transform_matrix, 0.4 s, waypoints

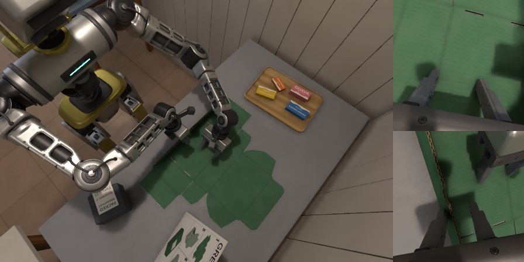R 389 99 74, 25 9 -96, 96 -12 24, 36. L 497 125 18, -4 -48 -88, -100 10 0, 59. Base. Camera 626 -119 926, -23 30 -92, 79 61 0
right matrix: 0.093 0.963 0.254 0.389 0.988 -0.120 0.093 0.099 0.120 0.243 -0.963 0.074; gripper: 0.036
left matrix: -0.087 -0.995 -0.043 0.497 -0.874 0.097 -0.477 0.125 0.479 -0.004 -0.878 0.018; gripper: 0.059
base: 0.000 0.000 0.000

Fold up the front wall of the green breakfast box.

right matrix: 0.093 0.926 0.365 0.431 0.964 -0.176 0.201 0.091 0.251 0.333 -0.909 0.033; gripper: 0.035
left matrix: -0.090 -0.995 -0.048 0.492 -0.879 0.102 -0.466 0.125 0.469 0.000 -0.883 0.005; gripper: 0.060
